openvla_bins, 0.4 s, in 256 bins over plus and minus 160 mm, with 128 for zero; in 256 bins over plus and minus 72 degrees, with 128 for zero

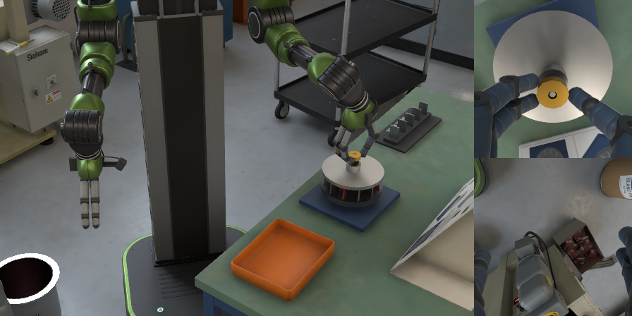R -340 123 1642, 1 95 31, 11 30 -95, 126, tips 0 -75 146, 12 74 147, -12 74 147. L 291 -9 1706, 0 83 55, 89 -25 38, 29, tips 0 24 145, 12 -23 146, -12 -21 146. Base. Camera 1084, 0 -83 -55

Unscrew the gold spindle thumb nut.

128 128 128 128 128 128 255 128 128 128 128 128 128 128 128 128 127 128 128 128 190 170 64 128 128 128 128 127 128 128 126 128 128 128 128
